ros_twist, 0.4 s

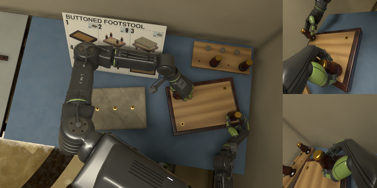R 444 -237 81, 70 60 -40, 62 -78 -9, 35, tips 15 21 124, 24 71 125, 7 71 125, -10 43 56, -22 42 51. L 396 26 83, -1 0 -100, 6 100 0, 37, tips 15 -22 124, 21 -74 126, 4 -73 125, -12 -67 122, -28 -70 109. Base. Camera 129 47 1236, 15 10 -98, 55 -83 0

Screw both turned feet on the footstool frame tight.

right_twist: {linear: {x: 0.000, y: -0.001, z: -0.013}, angular: {x: 0.00, y: 0.00, z: 0.00}}
right_gripper: {position: 0.020}
right_thumb: {thumb_x: 0.000, thumb_y: 0.000, thumb_z: 0.000}
right_index: {index_x: 0.000, index_y: 0.000, index_z: 0.000}
right_middle: {middle_x: 0.000, middle_y: 0.000, middle_z: 0.000}
right_ring: {ring_x: 0.000, ring_y: 0.000, ring_z: 0.000}
right_little: {little_x: 0.000, little_y: 0.000, little_z: 0.000}
left_twist: {linear: {x: -0.001, y: 0.000, z: 0.000}, angular: {x: 0.00, y: 0.00, z: 0.00}}
left_gripper: {position: 0.022}
left_thumb: {thumb_x: 0.000, thumb_y: 0.000, thumb_z: 0.000}
left_index: {index_x: 0.000, index_y: 0.000, index_z: 0.000}
left_middle: {middle_x: 0.000, middle_y: 0.000, middle_z: 0.000}
left_ring: {ring_x: 0.000, ring_y: 0.000, ring_z: 0.000}
left_little: {little_x: 0.000, little_y: 0.000, little_z: 0.000}
cmd_vel: {linear: {x: 0.000, y: 0.000}, angular: {z: 0.000}}
